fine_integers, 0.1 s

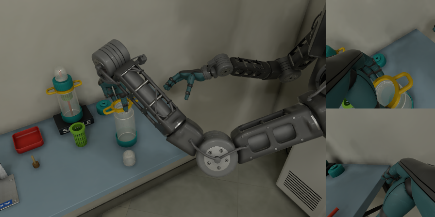R 556 -13 23, 29 76 -58, 94 -35 0, 96, tips 15 -12 123, 21 106 124, 4 106 125, -13 107 122. L 629 298 172, -19 1 -98, -80 58 16, 61, tips 14 -9 124, 24 -84 125, 7 -85 125, -10 -43 56. Base. Camera 231 874 727, 31 -70 -65, -92 -40 0
55645,-1274,2341,-19761,-13721,-10215,9600,1495,-1205,12306,2110,10566,12424,395,10633,12532,-1254,10669,12162,62934,29796,17215,13616,-26427,-1488,6070,1387,-860,12429,2415,-8401,12510,688,-8459,12497,-1015,-4293,5581,0,0,0

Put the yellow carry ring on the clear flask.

55590,-1290,2358,-19759,-13725,-10214,9600,1492,-1200,12307,2112,10562,12425,393,10631,12533,-1256,10666,12164,62412,29742,16698,13901,-26966,-1056,4588,1505,-3155,12140,2297,-7313,12419,677,-7345,12298,-1011,-4210,5633,-11,13,4
